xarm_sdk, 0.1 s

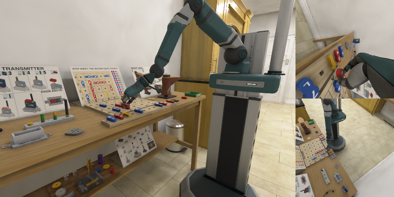R 514 -388 55, 0 -61 -79, 100 0 1, 5, tips 15 33 124, 16 61 125, 6 44 65. Base. Camera 1008 213 250, -73 -65 -21, -67 74 1
arm.set_servo_cartesian([514.0, -387.8, 55.4, 179.5, 37.5, 89.6])
arm.set_gripper_position(41)
arm.move_thumb(15.2, 32.5, 124.1)
arm.move_index(16.4, 60.8, 125.3)
arm.move_middle(6.4, 43.6, 65.3)
base.move(0.0, 0.0, 0.0)

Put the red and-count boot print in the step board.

arm.set_servo_cartesian([539.6, -430.3, 66.8, 179.3, 39.6, 89.2])
arm.set_gripper_position(0)
arm.move_thumb(16.1, 42.0, 121.0)
arm.move_index(17.5, 51.8, 122.8)
arm.move_middle(6.3, 43.5, 64.3)
